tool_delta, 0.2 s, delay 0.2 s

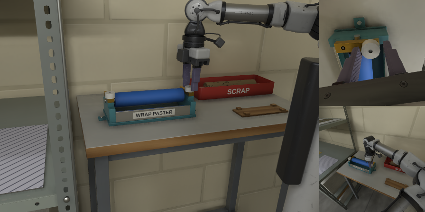R 103 253 864, -1 100 0, 46 0 -89, 37. Camera 350, 1 35 94, 100 -3 0

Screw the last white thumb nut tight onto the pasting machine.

R500499498500500407500
